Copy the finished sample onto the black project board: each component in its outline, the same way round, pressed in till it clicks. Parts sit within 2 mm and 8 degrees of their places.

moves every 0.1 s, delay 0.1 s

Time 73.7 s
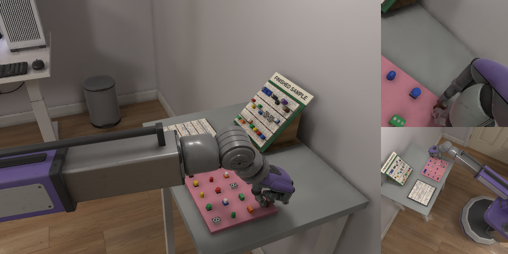C533 R548636376500600500593500536000t515538622i516563622m506533577r492530569l483531561e498587359

R499494499
R499493499
R499492500
hold
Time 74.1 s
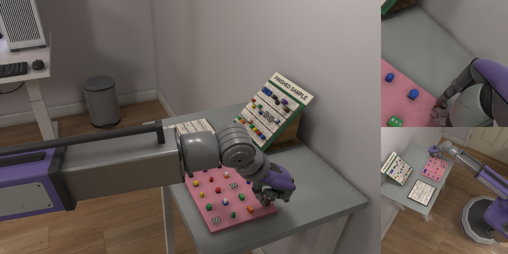C533 R548634376500600500593500536000t515538622i516563622m506534579r492530571l483531563e498586359

R499497499
hold
hold
hold
R499496500
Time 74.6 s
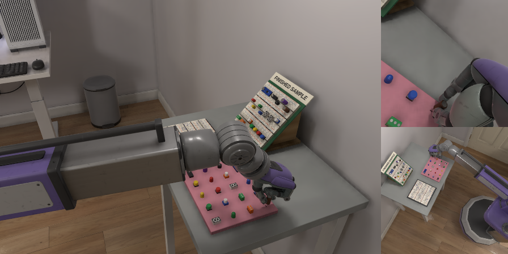C533 R548633376500600500593500536000t515538622i516563622m506534579r492530571l483531563e498585359

R499493500
R499488500
R499485500
R497485504
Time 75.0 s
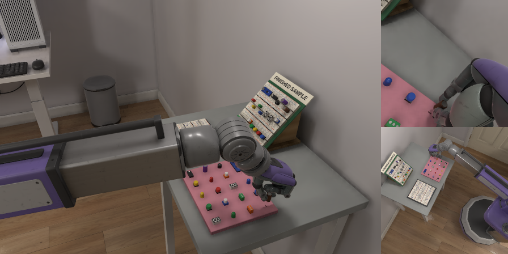C533 R548630376500600500593500536000t515538622i516563622m506534579r492530571l483531563e498583359

R494489509
R491493516500500499500
R489494522
R486496529501500498500
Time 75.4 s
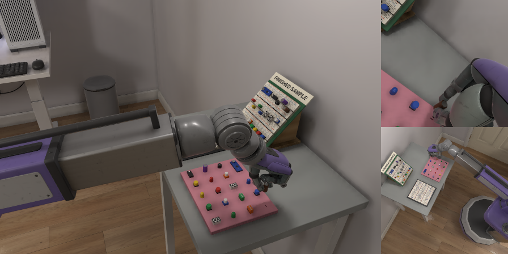C533 R545626381501600500593499536000t515538622i516563622m506534579r492530571l483531563e496580362

R483497535
R479498541501500498500
R477498546501500498500
R475499550501500498500
